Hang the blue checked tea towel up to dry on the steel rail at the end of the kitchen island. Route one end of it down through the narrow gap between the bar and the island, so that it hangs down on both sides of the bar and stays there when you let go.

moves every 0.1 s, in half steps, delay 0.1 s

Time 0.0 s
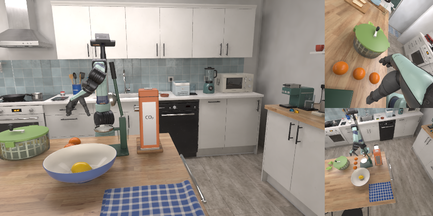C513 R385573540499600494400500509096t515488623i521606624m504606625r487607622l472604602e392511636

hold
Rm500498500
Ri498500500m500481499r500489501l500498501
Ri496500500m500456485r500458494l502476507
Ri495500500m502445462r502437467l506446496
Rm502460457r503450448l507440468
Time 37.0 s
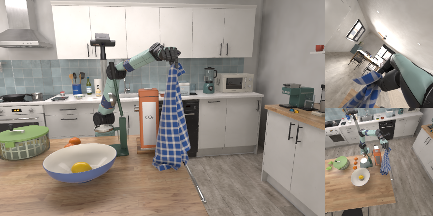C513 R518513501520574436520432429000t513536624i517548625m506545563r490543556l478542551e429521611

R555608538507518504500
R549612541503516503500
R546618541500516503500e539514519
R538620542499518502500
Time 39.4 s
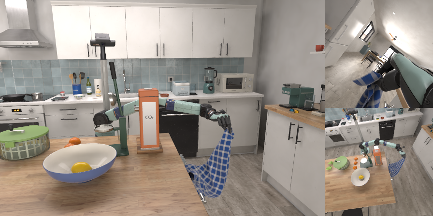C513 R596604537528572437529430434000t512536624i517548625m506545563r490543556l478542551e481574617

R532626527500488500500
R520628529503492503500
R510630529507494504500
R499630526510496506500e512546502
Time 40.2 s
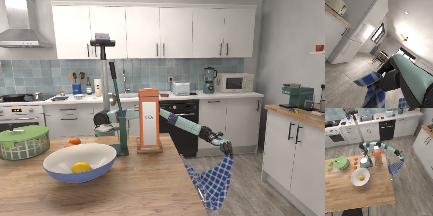C513 R600647546531579447540438432000t512536624i517548625m506545563r490543556l478542551e485589618

R481570507533482523500
R485556506533482520500
R489546504531484518500
R490538502527486517500
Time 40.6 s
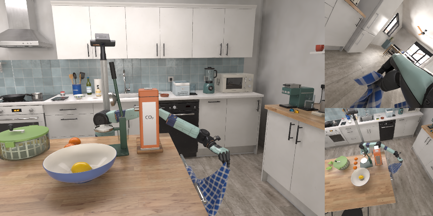C513 R597659548524590465553457427000t512536624i517548625m506545563r490543556l478542551e483586610

R493526502520488514500
R496516502512492507500
hold
hold
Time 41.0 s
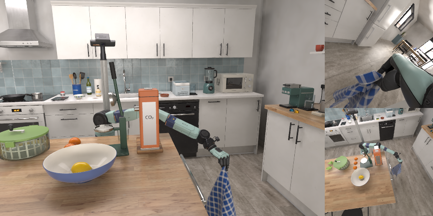C513 R595664549520595476560469427000t512536624i517548625m506545563r490543556l478542551e481587604

R498500499502500501500
hold
hold
hold
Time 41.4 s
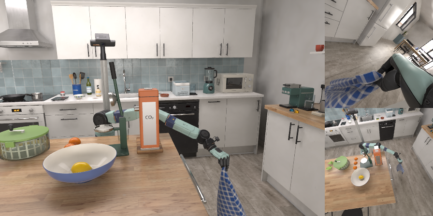C513 R595664549519595477561470426000t512536624i517548625m506545563r490543556l478542551e481587604

hold
hold
hold
hold
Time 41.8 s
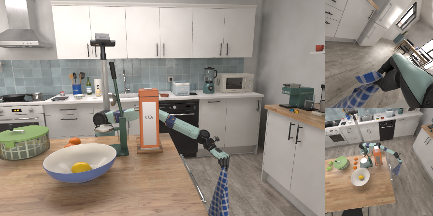C513 R595664549519595477561470426000t512536624i517548625m506545563r490543556l478542551e481587604

hold
hold
R500484500498502499500
R497464500497506497500
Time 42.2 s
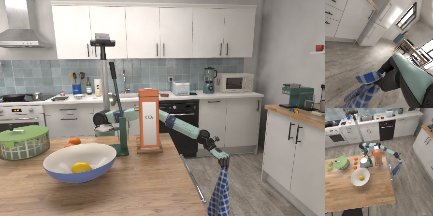C513 R595664549519595477561470426000t512536624i517548625m506545563r490543556l478542551e481587604

R496436499494508498500
R494412498491510495500
R491390495490512494500
R488374495490514494500
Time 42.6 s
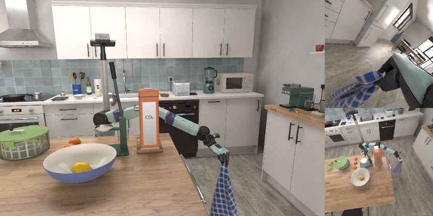C513 R595653548520594473557466425000t512536624i517548625m506545563r490543556l478542551e480579607

R487366497490514494500i509460471
R484362494490514494500e476430516
R484362494488512493500e473434514
R481362492490510494500
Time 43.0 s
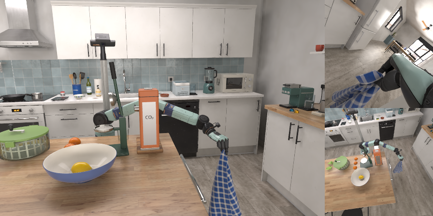C513 R592631547522591465549459423000t512536624i517548625m506545563r490543556l478542551e476567610

R479364491490508494500
R477364486491508495500
R476366485491508495500
R474364484491506495500
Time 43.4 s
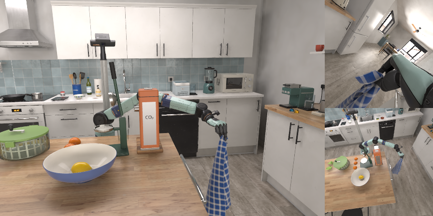C513 R589608545523588459544453423000t512536624i517548625m506545563r490543556l478542551e471557612

R470366483493506496500
R467366480493504496500
R465368479494506498500
R464366478493504496500
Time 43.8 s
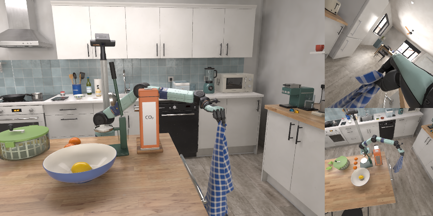C513 R584586542524586455540449424000t512536624i517548625m506545563r490543556l478542551e466549612

R462368476493504496500
R460368477493504496500
R458370475493504496500
R458370475491502495500
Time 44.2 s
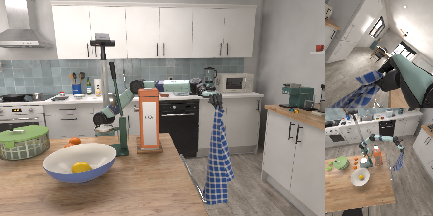C513 R578564538524583450537445425000t512536624i517548625m506545563r490543556l478542551e461543612

R456372474491502495500
R455372476490502494500
R457372477487500494500
R455372478484498492500
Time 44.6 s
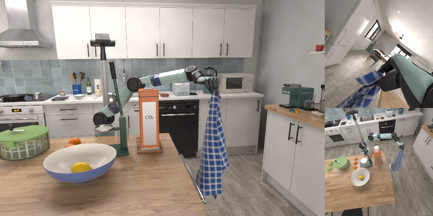C513 R571542533526580446535440428000t512536624i517548625m506545563r490543556l478542551e456539611

R455372476481498489500
R452372476479496488500
R454372477475496487500
R453374479473494485500e456468497
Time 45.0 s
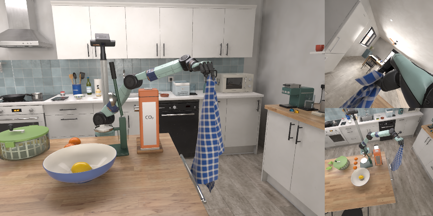C513 R563520529532572438532430436000t512536624i517548625m506545563r490543556l478542551e451534611

R453374479470492483500
R451376477469492482500
R453376479467490480500
R451378477464490481500
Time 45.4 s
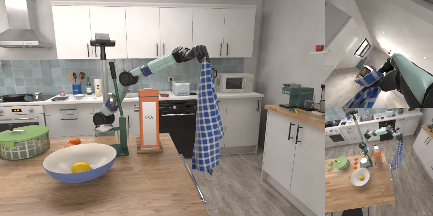C513 R556499525540557428527418450000t512536624i517548625m506545563r490543556l478542551e443529611

R455386478464490481500
R459398481469490482500
R469420484473492485500
R478440489481494489500
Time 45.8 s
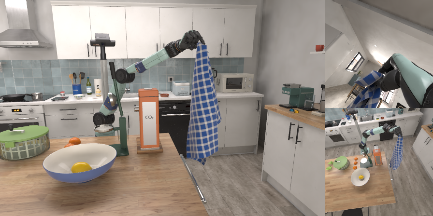C513 R548479521550538422520407468000t512536624i517548624m506545563r490543556l478542551e439526611

R487464494488496493500
hold
hold
hold
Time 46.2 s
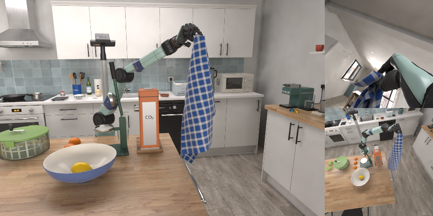C513 R546473520553531421517405475000t512536624i517548624m506545563r490543556l478542551e438526611

hold
hold
hold
hold
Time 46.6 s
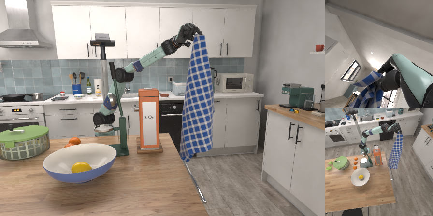C513 R546473520553530421517405475000t512536624i517548624m506545563r490543556l478542551e438526611

hold
hold
hold
hold
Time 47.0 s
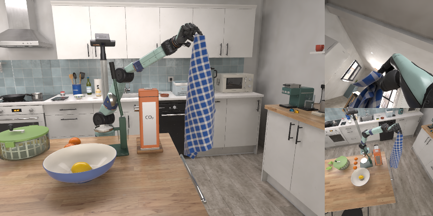C513 R546473520553530421517405475000t512535624i517547624m506545563r490543556l478542551e438526611

hold
hold
hold
hold
